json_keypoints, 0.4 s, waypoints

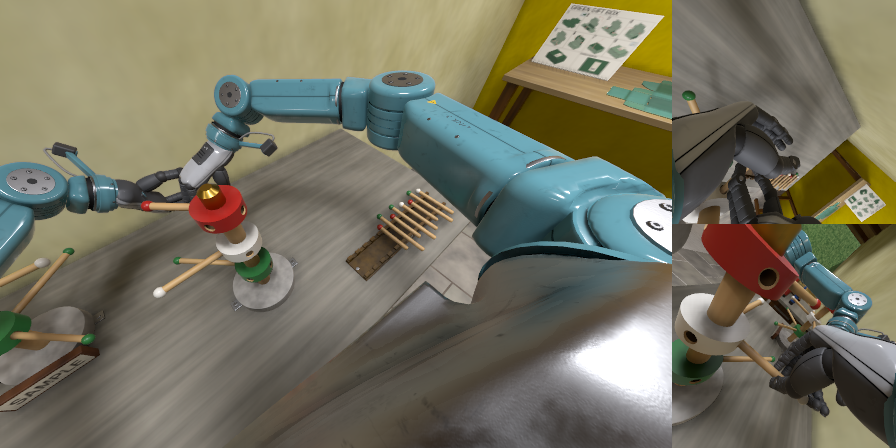R 549 -20 215, -2 17 -98, -11 98 17, 9, tips 15 35 124, 22 58 125, 4 58 125. L 629 -12 241, 10 -99 0, -5 -1 100, 20, tips 15 -29 124, 21 -64 126, 5 -65 126. Base. Head -36 53. Camera 134 -43 582, 49 -35 -80, -59 -81 0
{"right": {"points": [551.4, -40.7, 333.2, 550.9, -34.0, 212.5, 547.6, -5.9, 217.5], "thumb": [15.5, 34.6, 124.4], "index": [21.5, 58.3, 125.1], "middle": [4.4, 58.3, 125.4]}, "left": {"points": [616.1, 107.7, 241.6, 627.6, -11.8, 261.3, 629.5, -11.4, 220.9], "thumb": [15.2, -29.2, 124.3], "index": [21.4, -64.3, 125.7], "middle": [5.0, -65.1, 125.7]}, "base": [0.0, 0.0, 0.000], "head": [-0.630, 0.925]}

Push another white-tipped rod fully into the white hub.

{"right": {"points": [550.8, -40.8, 334.5, 551.1, -37.0, 213.3, 547.2, -2.8, 219.4], "thumb": [14.7, 31.9, 124.7], "index": [21.5, 62.2, 125.1], "middle": [4.4, 62.1, 125.4]}, "left": {"points": [610.4, 104.4, 241.4, 621.2, -15.2, 260.6, 622.2, -14.9, 221.2], "thumb": [15.3, -29.3, 124.3], "index": [21.9, -64.7, 125.7], "middle": [2.0, -63.1, 124.7]}, "base": [0.0, 0.1, 0.000]}
